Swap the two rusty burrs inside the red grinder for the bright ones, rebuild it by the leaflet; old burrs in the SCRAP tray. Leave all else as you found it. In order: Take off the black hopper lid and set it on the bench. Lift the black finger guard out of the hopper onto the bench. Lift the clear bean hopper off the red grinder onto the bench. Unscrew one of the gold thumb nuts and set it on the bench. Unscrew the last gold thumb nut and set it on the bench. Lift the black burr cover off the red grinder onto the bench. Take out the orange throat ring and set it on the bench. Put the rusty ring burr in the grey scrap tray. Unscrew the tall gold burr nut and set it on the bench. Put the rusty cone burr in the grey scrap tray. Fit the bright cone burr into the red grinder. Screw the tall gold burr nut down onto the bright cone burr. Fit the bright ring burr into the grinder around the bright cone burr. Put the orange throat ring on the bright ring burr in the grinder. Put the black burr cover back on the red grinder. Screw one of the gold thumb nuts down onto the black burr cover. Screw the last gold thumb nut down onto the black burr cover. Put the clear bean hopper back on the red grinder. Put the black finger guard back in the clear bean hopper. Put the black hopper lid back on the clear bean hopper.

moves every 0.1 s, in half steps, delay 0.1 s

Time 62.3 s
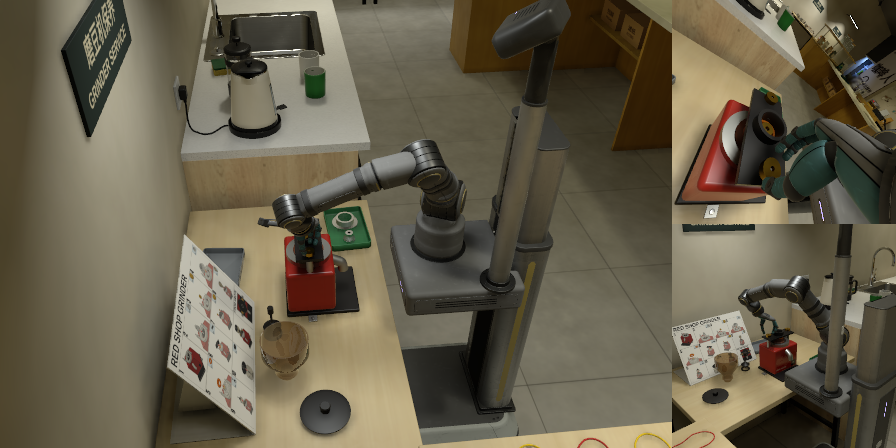C538 R478753553499600500562500579033t513517604i520562605m505562605e538687540

R500514503499632499500e433536513
R500514503499612499500e453524517
R500510503499574499500
hold
hold
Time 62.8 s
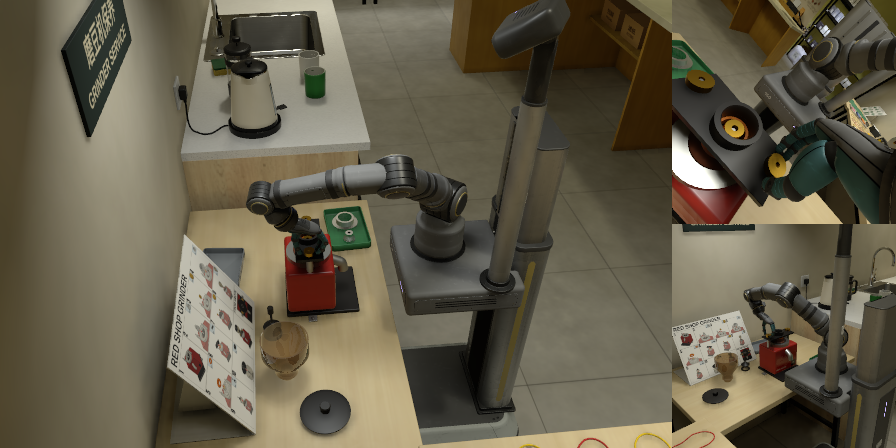C538 R478756553500600501600500510033t513517604i520562605m505562605e528693542

hold
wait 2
Rt500503500i500498500m500498500
Rt500505500i500495500m500495500
Rt500505500i500495500
Rt500504500i500495500m500495500
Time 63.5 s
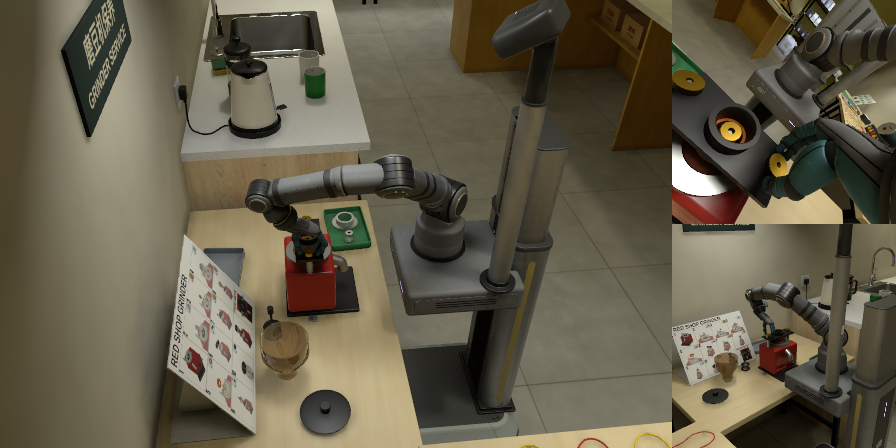C538 R478756553500600500600500507027t513520604i520559605m505559605e528692542

Rt500501500i500495500m500495500
Rt500499500i500497500m500501500
Rt500507499i499497499m500497499
Rt501516496i499494498m500493497
R499500501500498500500t501517495i499493498
R499500501500474500500t501514496
R500500503500444500500t501515496i499492498m499492498
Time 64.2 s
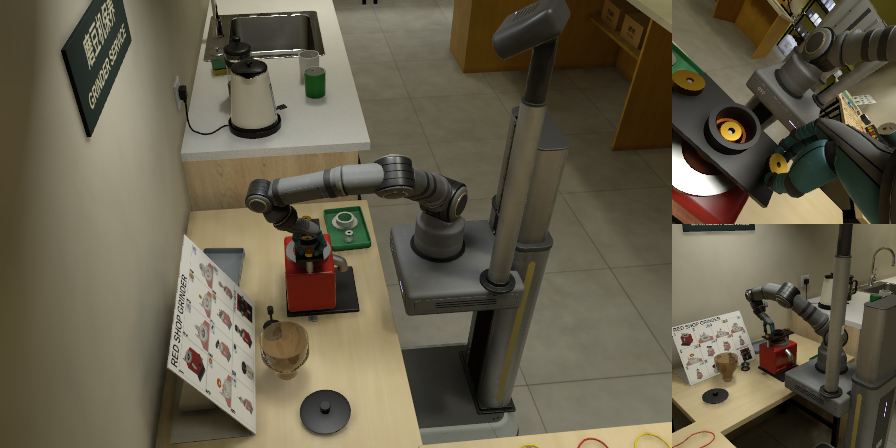C538 R478756553500600500600500508021t513523604i520556605m506556605e528693542

R500500503500404500500m499492497e539494469
R500500503500374500500
R499500501500354500500
R499498501500346500500e595448499
R499498501500344500500t501517495i499491498
